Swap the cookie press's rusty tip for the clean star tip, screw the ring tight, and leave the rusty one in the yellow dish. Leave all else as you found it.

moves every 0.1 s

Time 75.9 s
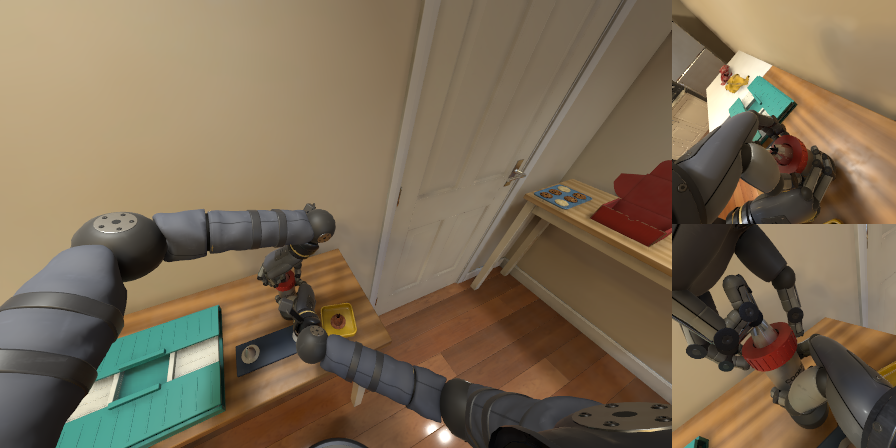C540 R461647347424549542547497588024t515526623i523563624m507568625r490544556l478541551e560632275 L465628345500600500600500504052t515487624i524421625m506420625r490460560l479460554e427554306

Rt498526491i499494499m498486494 L500500499500550500500r500500497l500500498
L500500499500554500500e470479490
L500500500500556500500
L500500500500556500500r499499499l500499499e464482484
L500500500500556500500
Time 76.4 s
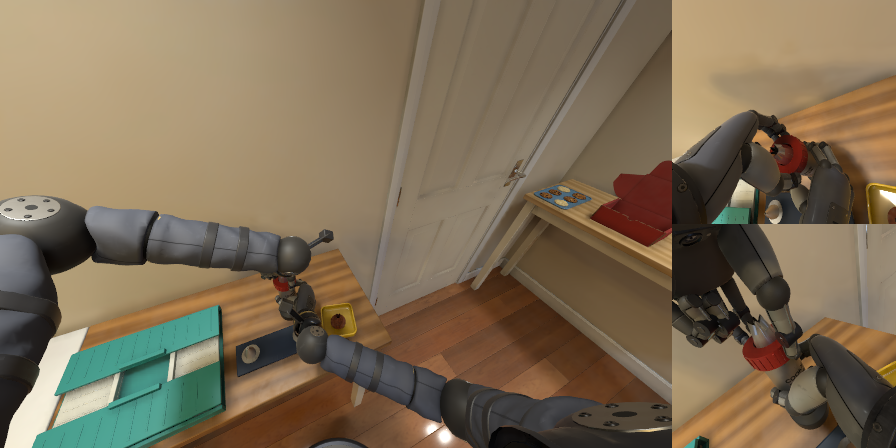C540 R461646347423548542547497588025t515526623i523564625m506568625r490544556l478541551e560632275 L465628345500600500558500419052t515487624i524421625m506420625r490459558l479460552e411544300

L500500500500556500500e461488478
L500500500500556500500t503456486r500499499l500499499
Rt498527490i499493498m499485493 L500500500500554499500e472487479
Rt499531488i499490497m499483492 L500501499500553499500
Rt499529490i499492498m499484493 L501500500500546499500r500499499e501473493
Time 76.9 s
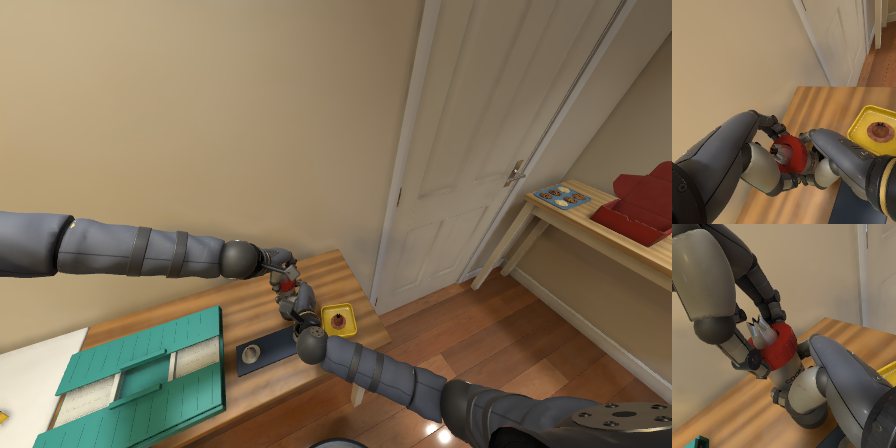C540 R461647347423548543547496588025t515526623i523563624m506568625r490544556l478541551e561632275 L465628345499600499471499404052t515487624i524421625m506420625r490458556l478459551e396537290

Rt500533487i499490497m499482492 L501500501500529499500
Rt500537484i499489496m499481490 L501500501500516499500
Rt499532488i499491497m499483492 L501500500500512500500
Rt498525491i499496499m499486493 L501500499500512500500e524478506
Rm499486494 L501500501500511500500e510493503
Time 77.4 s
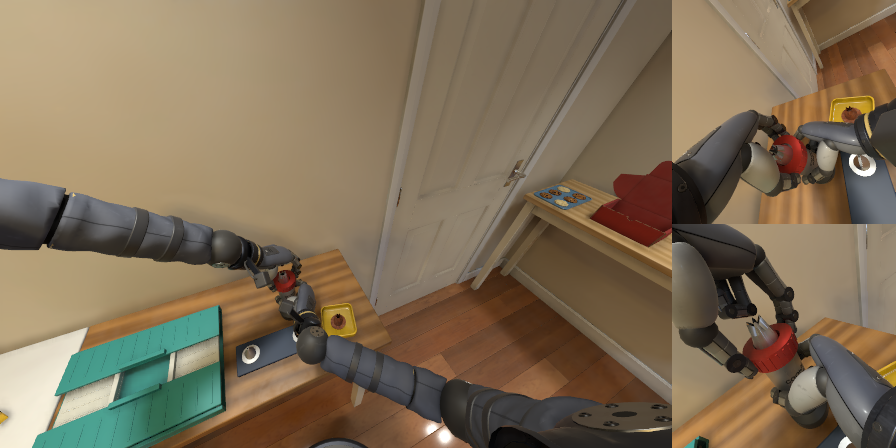C540 R461647347424548543547496588024t515526623i524562624m506568625r490544556l478541551e560632275 L465628345500600500430500428051t514487624i524421625m506420625r490458556l478459551e405524291

Rt498528490i499495499m499485493 L501500502501510500500
Ri499493498 L500500500500511500500
Rt498525492i499494499m499486494 L498500500500512499500e467541491
L498500500500512499500e475537492
L500500500501517500500e480543493
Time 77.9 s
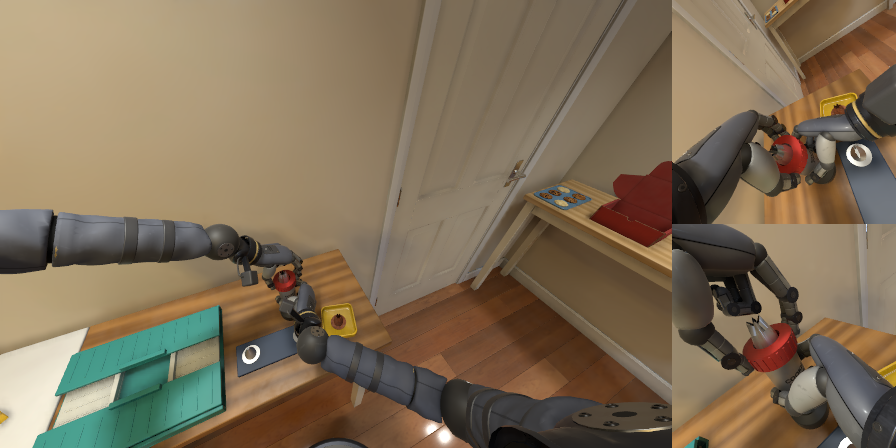C540 R461647347424548543547496588025t515526623i523564625m506568625r490544556l478541551e561632275 L465628345500600499417500444051t514487624i524421625m506420625r490458556l478459551e394539288

Rt498526491 L502500500500526500500
Rt498528490i499493498m499485493 L500500500500533500500
Rt498526491m499486494 L500500500501538499500
L500500500501547499500
Ri500494499m500486494 L501500499500554500500e534520524
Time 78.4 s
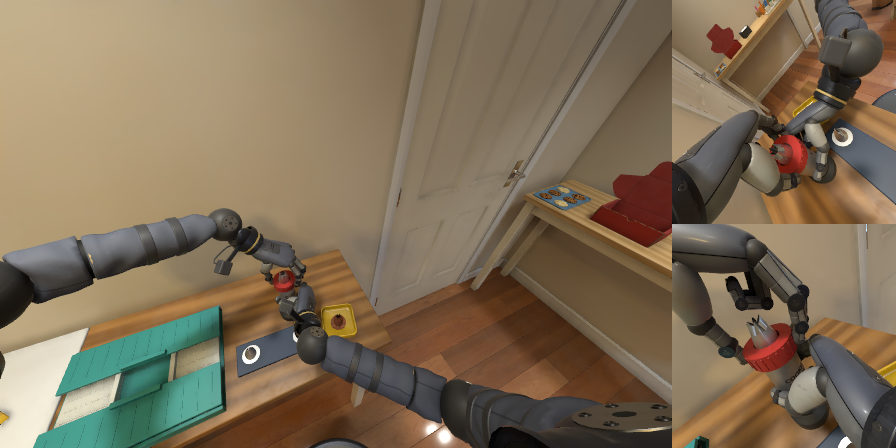C540 R461647347424548542547496588025t515526623i523563624m506568625r490544556l478541551e561632275 L465628345500600500400500503051t514487624i524421625m506420625r490458556l478459551e394560290

L501500500500556500500
L502500500500557500500e551505529
Rt498528490i499493497 L501500500500557500500
Rt499531488i498491497m498484492 L500500500501556501500
Rt500535485i498490496m498482491 L500500499501553501500t505456486r500499500e548497517
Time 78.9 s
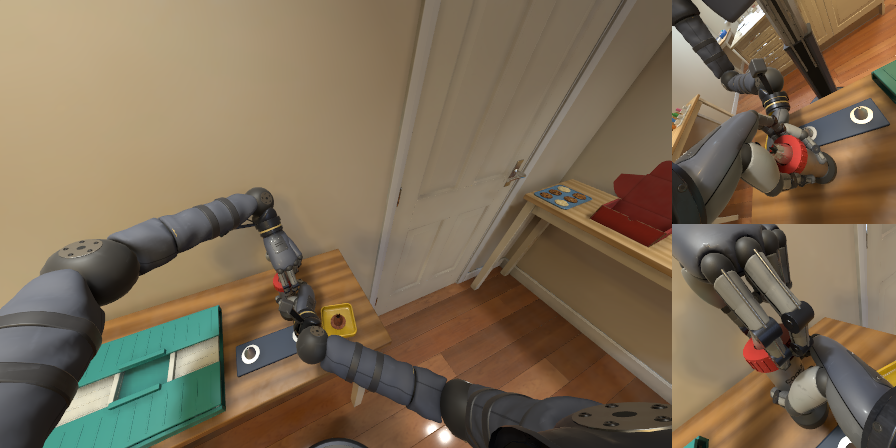C540 R461646347424549542547497588024t515526623i524563624m507568625r490544556l478541551e560632275 L465628345501600500451500587051t514487624i524421625m506420625r490458556l478459551e418563303

L500500499500546501500t503472494i498514498m500514497
Rt500535486i499491497 L500499500500534501500t500495500i500502500m500502500r500501500
Rt500536485i499490498m499481491 L500500500500519502500t499501500i500499500m500499500r500501500
Rt499534486i499491498 L499500501500500502500t499502500i500497500m500497500
Rt497527490i499494499m499485493 L499500501501482501500t499502500i500496500m500496500e490499498
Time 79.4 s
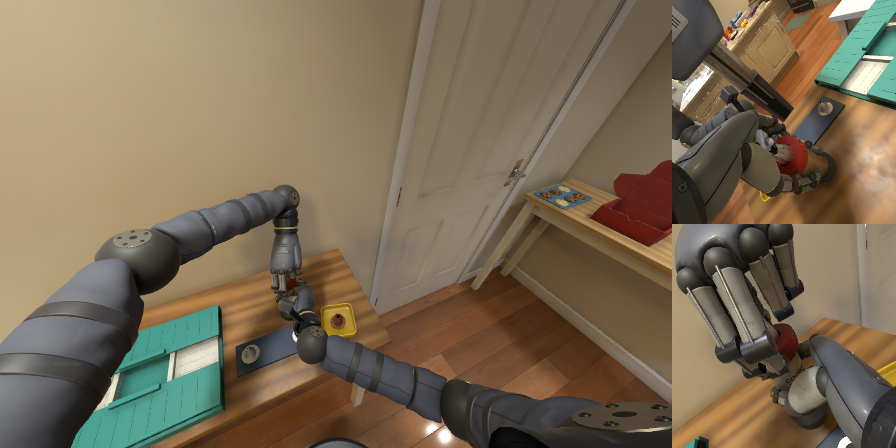C540 R461646347423548543547496588024t515526623i524563624m506568625r490544556l478541551e560632275 L465628345500600499496501600057t515490624i524419625m506418626r490458556l478459551e429562306

Rt497525492i499495499m500486494 L499500500501466500500t500506499i500494500m500494500r500500501l500501501
L499500500500454500500t500506500i500492500m500494500r500502503l501503503e462501490
L499500500500447500500t501503500i499497500m500497500r500501506l500502505
L499499500500445501500r500501504e448499479
L500499499500444500500t500498500r500500503l500500502
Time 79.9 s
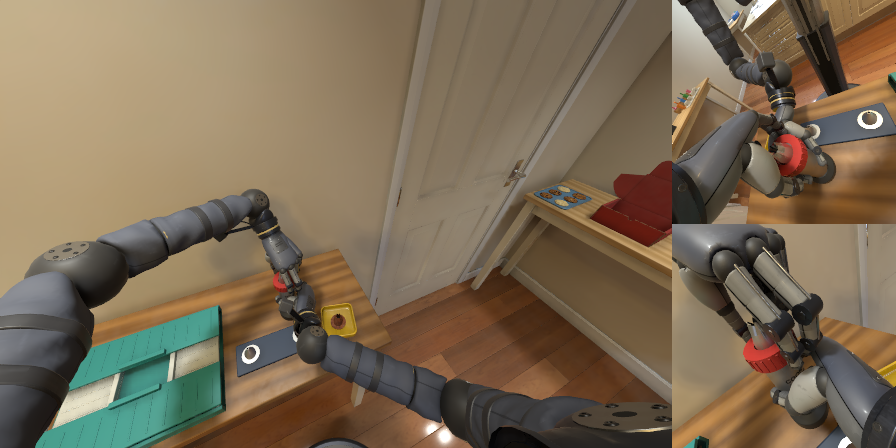C540 R461647347423548542547497588025t515526623i524563624m508568625r490544556l478541551e561632275 L465628345499600500424500565069t515496624i524412625m506412626r490459561l478461555e410563299

L500499500501443500500r500500502l500499503e449492471
L500499500501443500500t500499500
L500499499501447499500r500500502e466477477
Re500501501 L501499499501457499500r500500502l501500501
L501499500501464500500r500500502
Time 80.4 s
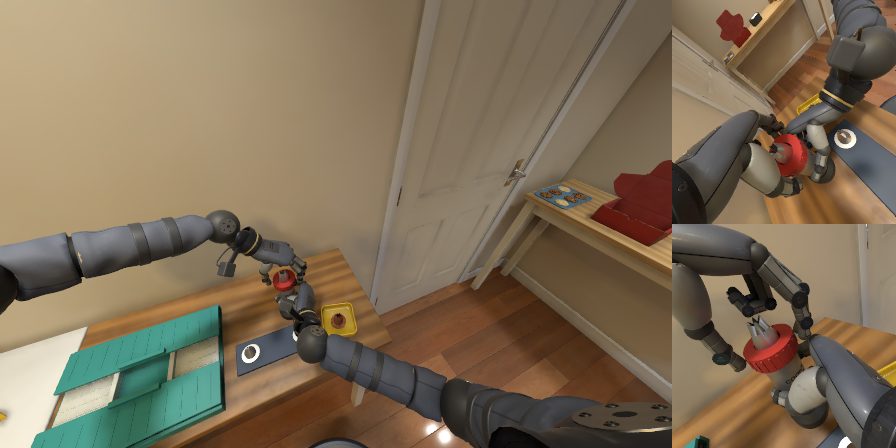C540 R461646347424549542547496588025t515526623i524563624m508568625r490544556l478541551e561632275 L465628345499600500403499476067t515494624i523413625m506412626r490460564l478460558e390553288

L501499500500468500500r500500502e502462499
L501500499500473499500l500501501
L501499500501478499500
L500500499500481500500
L500500499499482500500e513480504
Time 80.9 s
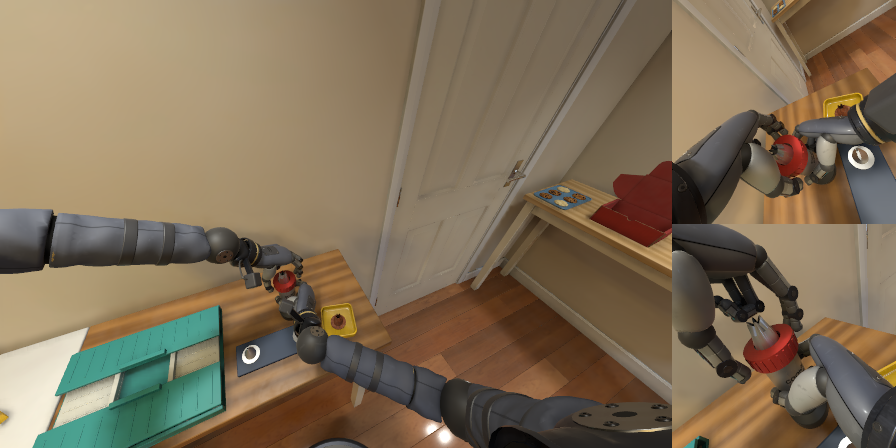C540 R461647347423548542547496588025t515526623i524563624m508568625r490544556l478541551e561632275 L465628345500600501422500437067t515494624i523413625m506412626r490460566l479461559e395534289

L501500499499482500500
L500500500500482500500
L499499500500476500500
L500500500500466500500
L500499501501457500500e505522508
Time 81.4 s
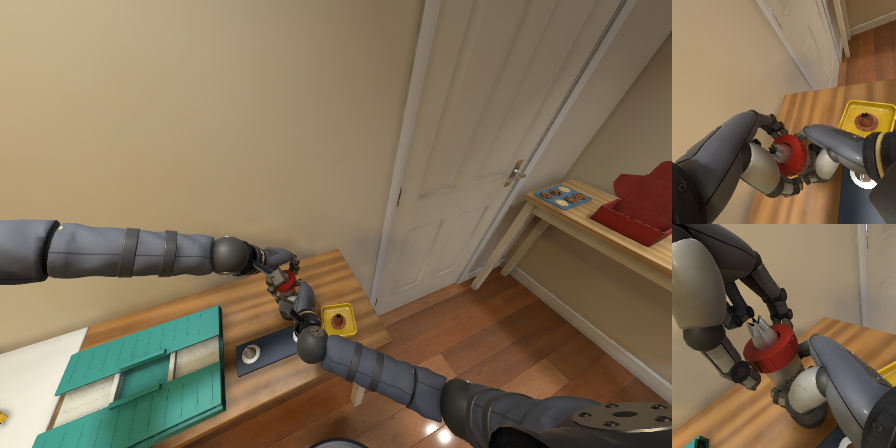C540 R461647347423549542547496588025t515526623i524563624m508568625r490544556l478541551e561632275 L465628345500600499452499412067t515494624i523413625m506412626r490460566l479461560e393541288

L501499501501450501500
L502499501500446501500e528514522
Rt499526491 L502500500500444500500e538512525
L501500500500443500500
L500500499500443501500
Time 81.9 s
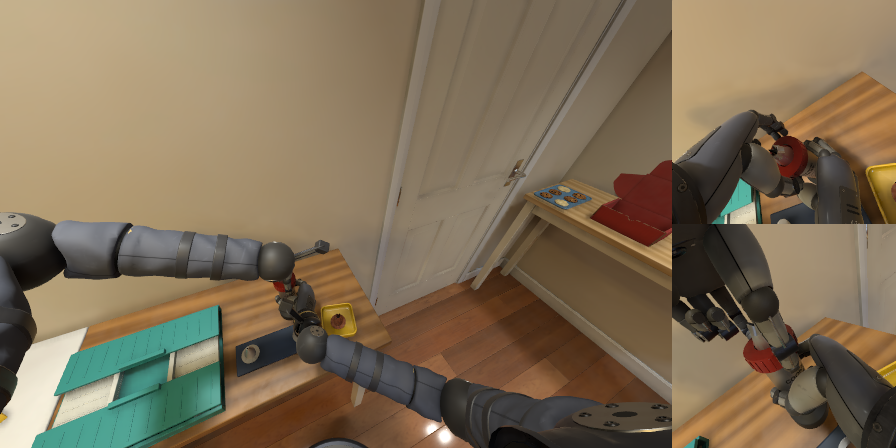C540 R461646347423548542547496588025t515526623i524563624m508568625r490544556l478541551e560632275 L465628345501600500543500410067t515494624i523413625m506412626r490460566l479461560e407549299

L500500499499444501500e540518518
L501501499499444500500
L501501499499445500500t500495500i500505500m500504500e535518511
L501501498499450501500m500505500e531513508
L501500499499457501500t500495500i500505500m500505500e526503506
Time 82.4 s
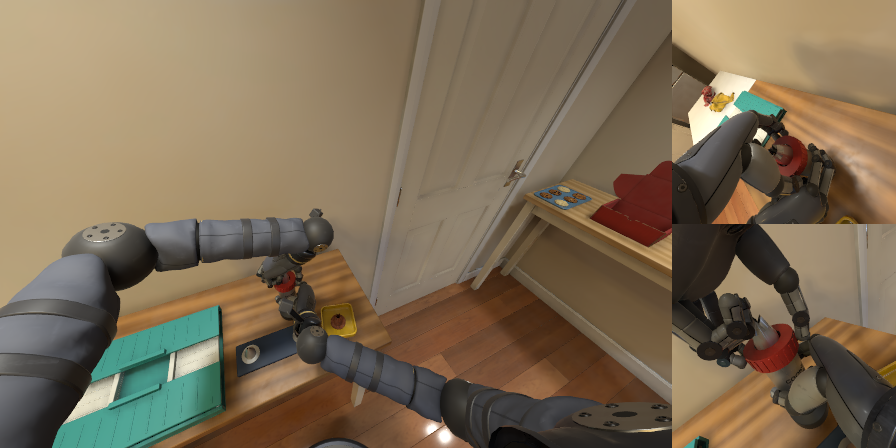C540 R461647347423548542547497588025t515526623i524563624m508568625r490544556l478541551e560632275 L465628345500600500600500498060t515491624i523417625m506415626r490460566l479461560e425559305

L500500500500470500500t500495500i500505500m500505500e517496504
L500499500500483500500i500505500m500505500e510491502
L500499500500492500500t501501500i500499500m500505500
Lt502485498i499506499m500507498r500500499l500500499
Lt503468494i499514498m500513496r500500497l501500497
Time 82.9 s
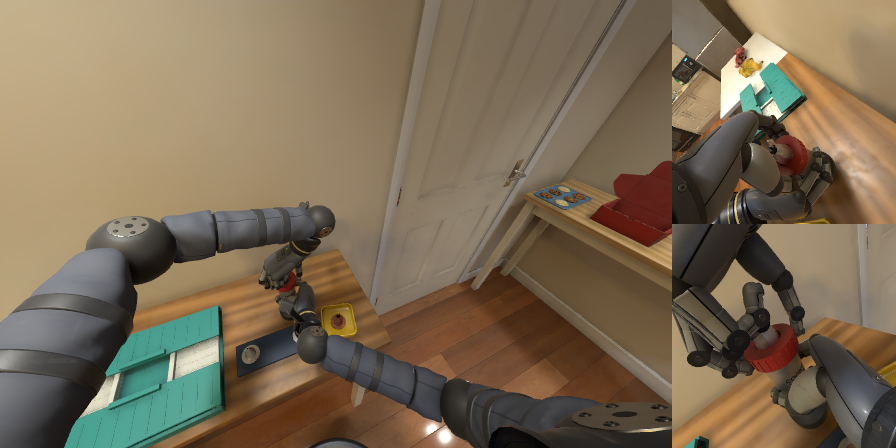C540 R461647347423548542547497588024t515526623i524563625m508568625r490544556l478541551e561632275 L465628345500600500596500529055t514489624i524419625m506420626r490460566l478461559e431557306

Lt504456487i498521496m500520493
L500499500500501500500t504458488r500500497l501499497
L500499499500505500500t504457487i498523496m499522494r500500497l501499497
L500499499500511500500
L500499500500524500500m500522493r500500497l500500498
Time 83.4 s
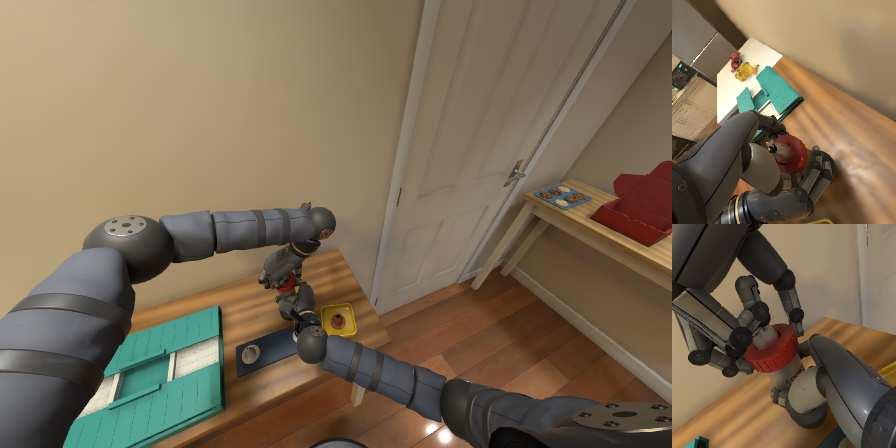C540 R461647347424549542547497588024t515526623i524563625m508568625r490544556l478541551e560632275 L465628345500600500598500521052t515487624i524420625m505421625r491460561l480460555e430556306

L500499500500537500500e486483497
L500499500500547500500r499500497l500500498
Rt499527490i499493498m498485493 L500499500500553500500
Rt500531488i499491497m498483492 L500500500500555499500e468480489
Rt500535486i499489496m498482491 L500500500500555499500t504456486r500499499l500499499
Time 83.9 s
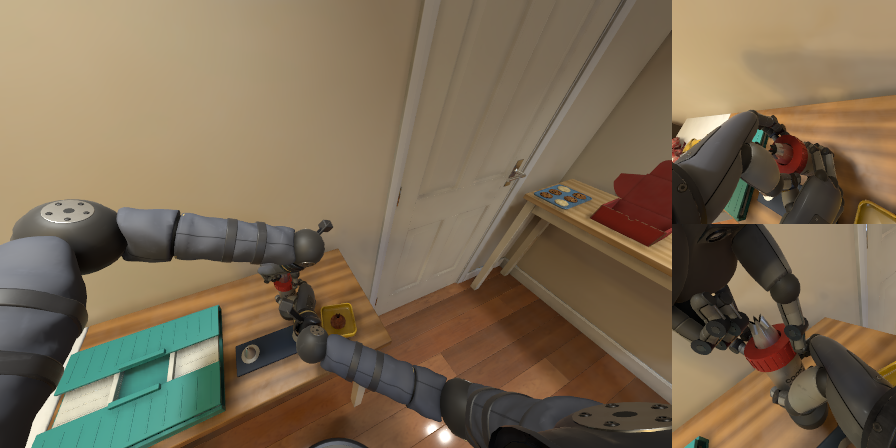C540 R461646347423548542547497588024t516526623i524563624m507568625r490544556l478541551e560632275 L465628345500600500580500440052t515487624i524420625m507421625r490460558l479460552e418546303

Rt500533487i499490497 L500500500500556500500e463483483
Rt498526491i499495499m499486493 L500500499500556500500
Rt498527490m499485493 L500500500500556500500r500499499l500499499e461489477
Rt498525491i499496499m499486494 L500500500500555499500e468488478
Ri499495499 L501500500500554499500
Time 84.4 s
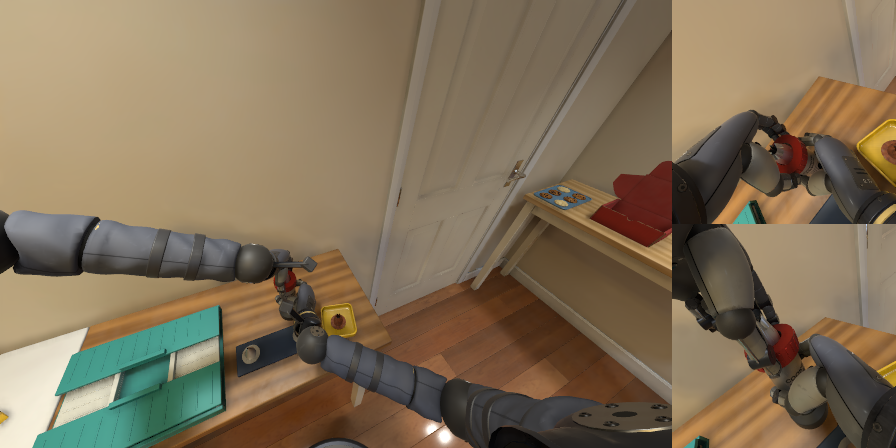C540 R461647347423548542547496588024t516526623i524563624m507568625r490544556l478541551e561632275 L465629345499600499500499400052t514487624i524420625m507421625r490459557l478459551e399539293

Rt498529489i499492498m499484493 L501501499500551499500i498523495r500498499e495476490
Rt499533487i499490497m498482492 L501500500501538499500
Rt500536484i499489496m498480490 L502500501501522499500
L502500501500513499500
Ri498490497 L501500499499512500500e520481505
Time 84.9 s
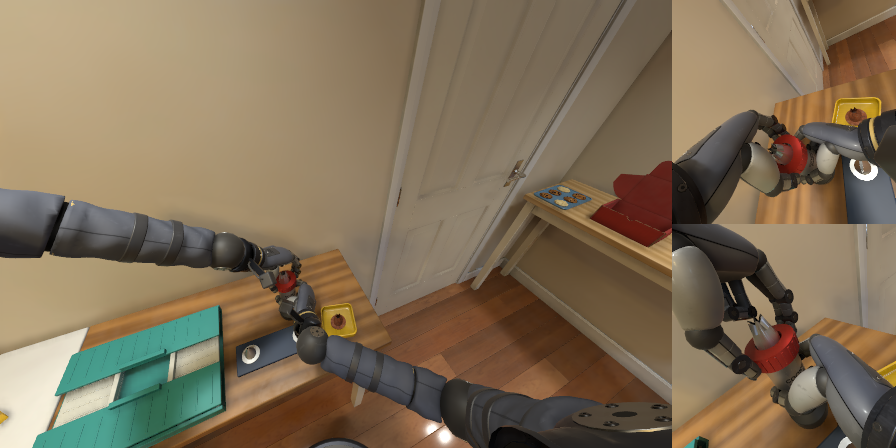C540 R461647347424548543547496588023t516527623i524562624m506568625r490544556l478541551e560632275 L465629345500600499436499423052t514487624i524420625m507421625r490457556l478458551e402527291

Rt500536485i498491498 L501500499500511500500e518484504
L501500502502510500500e498503500
L501500501501511499500
L499499500500512499500
L499499500500512499500
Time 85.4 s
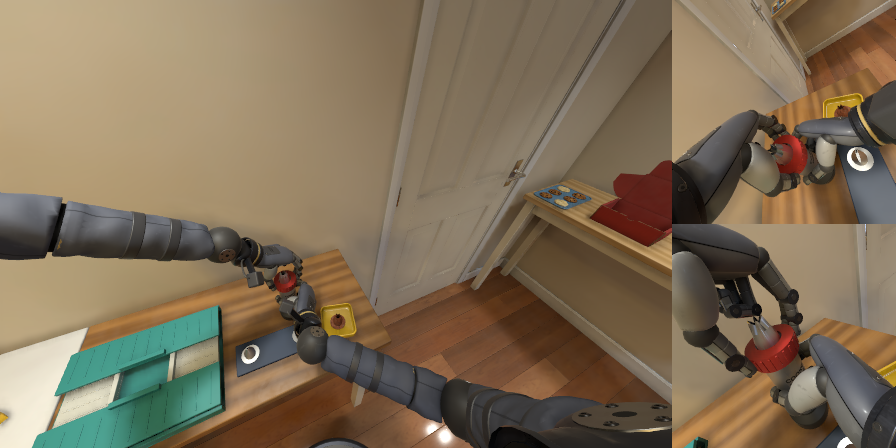C540 R461647347424548543547496588024t516526623i524563624m506568625r490544556l478541551e561632275 L465629345499600499422499438052t514487624i524421625m507421625r490457556l478458551e397533290

L500499500501512499500
L502499499501519499500e479544492
L502499499501529500500e483558494
L500500499500536499500t506456486e495558498
L499500500500543499500e510549506
